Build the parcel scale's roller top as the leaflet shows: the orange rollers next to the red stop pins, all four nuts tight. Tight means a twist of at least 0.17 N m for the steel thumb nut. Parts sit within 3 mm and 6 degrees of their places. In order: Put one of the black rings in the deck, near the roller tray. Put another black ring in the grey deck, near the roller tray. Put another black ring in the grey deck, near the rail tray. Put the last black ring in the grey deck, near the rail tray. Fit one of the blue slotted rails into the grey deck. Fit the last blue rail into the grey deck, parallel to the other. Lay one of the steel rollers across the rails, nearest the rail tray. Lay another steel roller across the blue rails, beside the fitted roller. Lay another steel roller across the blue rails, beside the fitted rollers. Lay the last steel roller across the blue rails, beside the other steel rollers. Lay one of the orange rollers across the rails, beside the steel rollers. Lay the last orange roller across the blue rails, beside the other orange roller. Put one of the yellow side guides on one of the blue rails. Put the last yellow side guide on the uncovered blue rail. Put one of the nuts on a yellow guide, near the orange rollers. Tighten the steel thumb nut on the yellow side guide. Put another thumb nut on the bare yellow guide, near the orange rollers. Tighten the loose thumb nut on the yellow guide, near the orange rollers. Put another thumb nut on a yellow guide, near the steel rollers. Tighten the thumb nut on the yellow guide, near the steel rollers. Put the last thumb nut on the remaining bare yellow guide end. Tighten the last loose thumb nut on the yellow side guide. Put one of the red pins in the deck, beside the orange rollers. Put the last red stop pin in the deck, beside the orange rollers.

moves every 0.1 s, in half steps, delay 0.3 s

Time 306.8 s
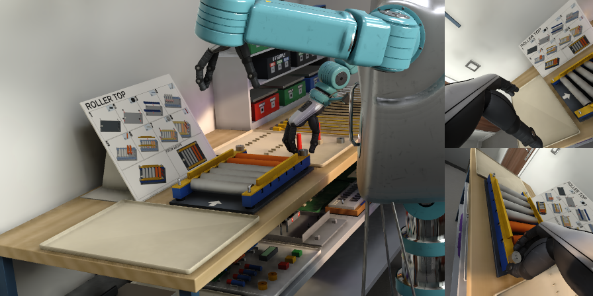C515 R548639747500600500405500469029t515525625i522569625m504569625e628553774 L501572651500600500595500468096t515512623i521394624m504394625e502528573

R502500499500440500500e464504505
R502500499500418500500
R498498501500398500500
R499500498499388498500
R499500498499388498500
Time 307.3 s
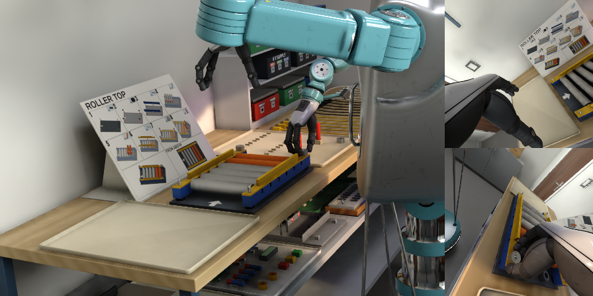C515 R548639748500600501435501424029t515525625i522569625m504569625e620554775 L502572651500600500595500468096t515512623i521394624m504394625e502528573

R500500500500390500500
R500500500500390500500e411514482
R500502500502388499500
R501502502502404499500
R501502502502446499500
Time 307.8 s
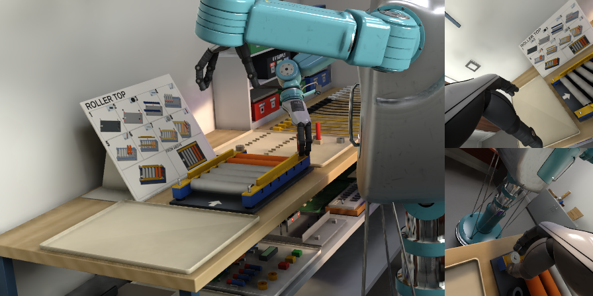C515 R548639747499600500519500402029t515525625i522569625m504569625e602560774 L501572651500600500595500468096t515512623i521394624m504394625e502528573

hold
hold
hold
R499500498502502499500t500503499m500499500
R499500498502504499500t500506499i499496500m500496500
